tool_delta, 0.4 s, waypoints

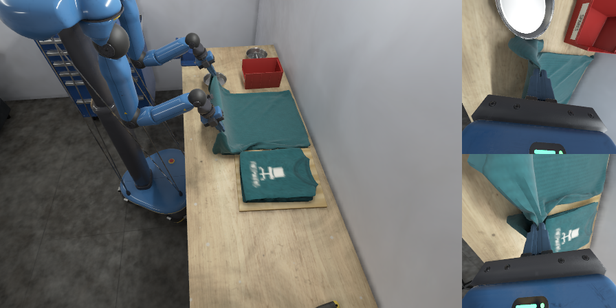R -19 928 814, 44 90 6, 89 -44 12, 3. L -74 929 1233, 44 89 6, 89 -45 12, 2. Base. Camera 1991, 2 81 58, 100 -3 0

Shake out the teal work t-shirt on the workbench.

R501451517508500500499 L501451516508500500498
